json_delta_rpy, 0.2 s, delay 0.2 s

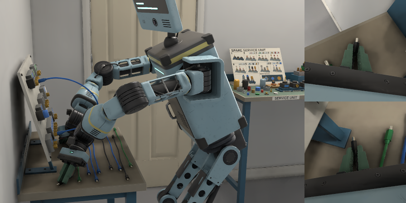R 603 -150 16, 33 -63 -70, -89 -46 0, 12. L 611 317 16, 46 54 -71, 76 -65 0, 12. Base. Camera 611 1815 674, -22 -95 -23, -97 22 1

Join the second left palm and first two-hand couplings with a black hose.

{"right": {"rotation": {"roll": 0.1, "pitch": 0.2, "yaw": -0.1}, "grip": 0.00}, "left": {"grip": 0.00}}
